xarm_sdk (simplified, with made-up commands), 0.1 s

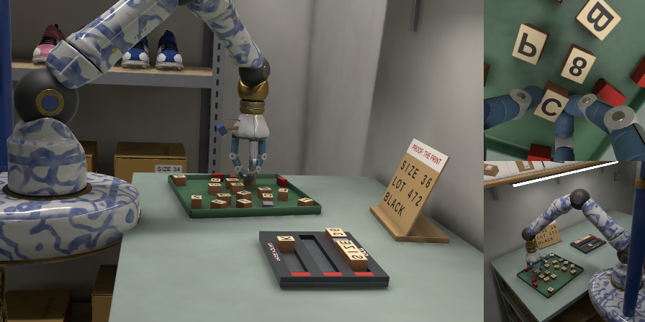R 483 281 40, 0 0 -100, -3 100 0, 15, tips 0 -30 145, 7 4 147, -7 4 145. Base. Camera 259 -1115 372, 14 97 -21, 99 -14 5
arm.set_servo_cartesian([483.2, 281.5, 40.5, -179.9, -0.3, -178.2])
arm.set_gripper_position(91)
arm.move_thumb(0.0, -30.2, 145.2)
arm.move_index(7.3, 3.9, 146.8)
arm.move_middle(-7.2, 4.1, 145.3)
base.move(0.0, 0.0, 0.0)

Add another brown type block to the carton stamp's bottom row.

arm.set_servo_cartesian([483.4, 268.8, 68.8, -179.9, -0.3, -178.2])
arm.set_gripper_position(2)
arm.move_thumb(0.0, -24.9, 143.4)
arm.move_index(5.4, -0.3, 145.2)
arm.move_middle(-5.3, 1.2, 143.6)
base.move(-0.1, 0.1, 0.0)
